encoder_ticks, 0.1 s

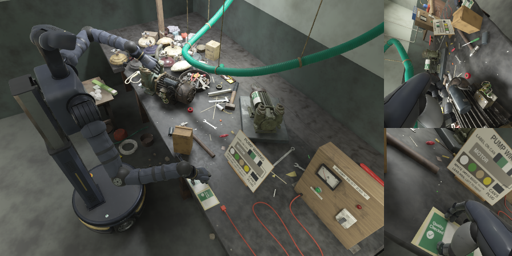R joints 1 32 34 86 41 -74 -25, 437 -570 777, -6 0 -100, 99 -11 -6, 51, tips 15 15 124, 24 82 125, 6 81 125, -10 41 66, -22 39 59. L joints 97 48 -97 111 73 -45 -14, 568 110 1027, 48 12 -87, -24 97 0, 4, tips 18 -34 107, 18 -61 108, 7 -44 74, -10 -40 66, -22 -39 60. Torso joints 691. Base. Camera 33 -1117 1932, 37 57 -73, 83 -55 0
2054,2412,2432,3032,2509,1205,1762,51,15,15,124,24,82,125,6,81,125,-10,41,66,-22,39,59,3156,2594,944,3316,2876,1541,1891,4,18,-34,107,18,-61,108,7,-44,74,-10,-40,66,-22,-39,60,691,0,0,2048

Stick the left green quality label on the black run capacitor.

2055,2412,2428,3023,2507,1203,1762,50,15,15,124,24,81,125,7,79,125,-10,41,66,-21,39,59,3156,2592,944,3314,2877,1541,1891,4,18,-33,107,18,-61,108,7,-44,74,-10,-40,66,-22,-39,60,691,0,0,2048
